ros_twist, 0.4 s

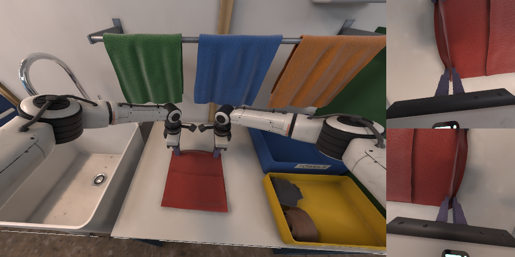R 527 -117 796, 1 1 -100, 100 -5 1, 12. L 537 81 796, 1 0 -100, -100 6 -1, 10. Base. Head 0 45. Camera 151 0 1357, 71 0 -71, 0 -100 0

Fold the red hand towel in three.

right_twist: {linear: {x: -0.005, y: 0.002, z: 0.000}, angular: {x: -0.01, y: -0.01, z: 0.00}}
right_gripper: {position: 0.006}
left_twist: {linear: {x: -0.004, y: 0.001, z: 0.000}, angular: {x: 0.01, y: 0.00, z: 0.00}}
left_gripper: {position: 0.005}
cmd_vel: {linear: {x: 0.000, y: 0.000}, angular: {z: 0.000}}
head: {pan: 0.00, tilt: 0.00}
